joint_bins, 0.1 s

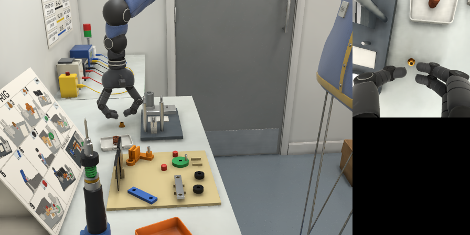R joints 102 32 -122 93 -64 9 134, 820 -219 37, 0 1 -100, 96 28 0, 19, tips 0 -22 159, 15 20 160, -15 20 160. Torso joints 688. Camera 622 989 520, 0 -93 -38, -100 0 -1

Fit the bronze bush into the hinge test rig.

126 128 128 127 129 126 128 33 128 128 128 128 128 128 128 128 128 128
